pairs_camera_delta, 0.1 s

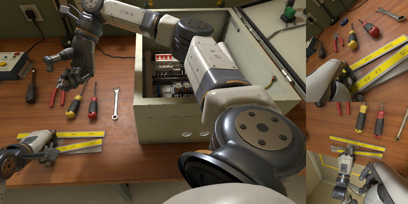R -252 -51 416, -48 69 -53, 1 62 79, 28, tips 16 17 107, 16 77 108, 6 44 74, -10 40 66, -21 39 60. L -328 166 556, 0 61 79, 17 78 -60, 21, tips 17 -21 107, 17 -72 108, 6 -43 71, -10 -41 61, -22 -40 56. Camera 1281, 0 -62 -79

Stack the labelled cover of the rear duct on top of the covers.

R: grip=-1 thumb thumb_x=+0 thumb_y=+0 thumb_z=+0 index index_x=+0 index_y=+0 index_z=+0 middle middle_x=+0 middle_y=+0 middle_z=+0 ring ring_x=+0 ring_y=+0 ring_z=+0 little little_x=+0 little_y=+0 little_z=-1 | L: position x=+0 y=-2 z=-3 grip=+1 thumb thumb_x=+0 thumb_y=+1 thumb_z=+0 index index_x=+0 index_y=+0 index_z=-1 middle middle_x=+0 middle_y=-1 middle_z=+3 ring ring_x=+0 ring_y=+0 ring_z=+1 little little_x=+0 little_y=+0 little_z=+2
